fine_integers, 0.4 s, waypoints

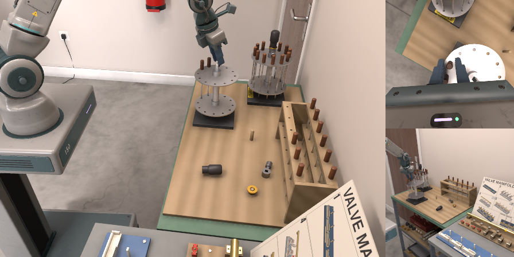R 593 274 204, 30 17 -94, 50 -87 0, 21. Camera 554 -733 691, -4 79 -61, 100 5 0
59344,27400,20447,-29063,-7725,-5125,2083

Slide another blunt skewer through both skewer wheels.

59352,27427,21731,-29058,-7733,-5122,1884
